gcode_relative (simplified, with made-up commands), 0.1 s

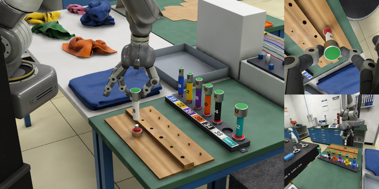R 383 -227 188, -3 9 -100, -36 93 10, 30, tips 0 -27 174, 30 95 176, 0 26 177, -30 95 176. Base. Camera -796 -890 879, 78 42 -46, 47 -88 -2

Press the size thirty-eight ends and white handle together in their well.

G91 G1 X0.2 Y-0.4 Z-4.5 A0.2 B-0.1 C0.0 S15.3
